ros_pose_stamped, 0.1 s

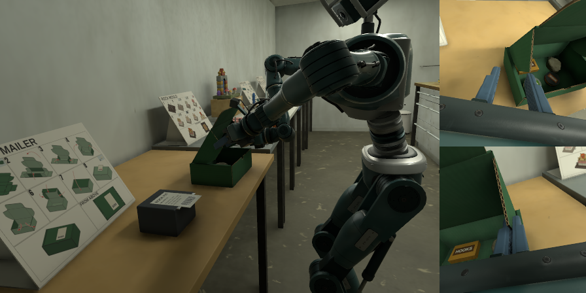R 498 -47 117, 98 -6 -17, -6 -100 -2, 2. L 462 223 165, 78 -35 -52, -43 -90 -4, 40. Base. Camera 142 1129 393, 33 -91 -24, -94 -33 -6
right_pose: {position: {x: 0.4976, y: -0.0467, z: 0.1167}, orientation: {x: 0.764, y: -0.032, z: 0.645, w: 0.011}}
right_gripper: {position: 0.0022}
left_pose: {position: {x: 0.4619, y: 0.2229, z: 0.1651}, orientation: {x: 0.847, y: -0.201, z: 0.484, w: 0.090}}
left_gripper: {position: 0.0404}
base: {forward: 0.0000, left: 0.0000, turn_left: 0.000}

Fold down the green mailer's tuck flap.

right_pose: {position: {x: 0.4977, y: -0.0468, z: 0.1139}, orientation: {x: 0.769, y: -0.033, z: 0.638, w: 0.011}}
right_gripper: {position: 0.0000}
left_pose: {position: {x: 0.4620, y: 0.2306, z: 0.1788}, orientation: {x: 0.855, y: -0.237, z: 0.450, w: 0.104}}
base: {forward: -0.0001, left: 0.0002, turn_left: 0.000}
